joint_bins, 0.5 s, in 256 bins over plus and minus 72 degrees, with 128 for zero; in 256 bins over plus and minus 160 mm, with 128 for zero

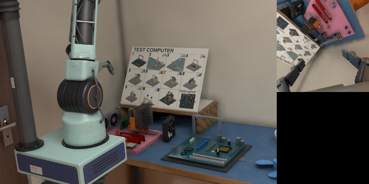R joints -5 17 40 132 59 -29 -95, 486 305 260, 71 27 -65, -68 48 -55, 138. Torso joints 389. Base. Camera -940 -894 726, 79 55 -27, 55 -83 -8

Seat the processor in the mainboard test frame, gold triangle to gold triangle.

161 161 171 105 180 83 113 255 128 128 128 128
